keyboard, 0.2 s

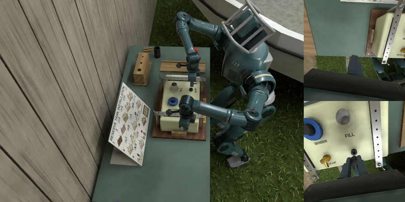R 144 1383 1240, 0 100 0, 12 0 99, 18. L 79 1302 860, 0 100 0, 31 0 95, 0. Base. Camera 1593, -6 78 63, 100 8 0

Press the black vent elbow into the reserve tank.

R> f1 x18
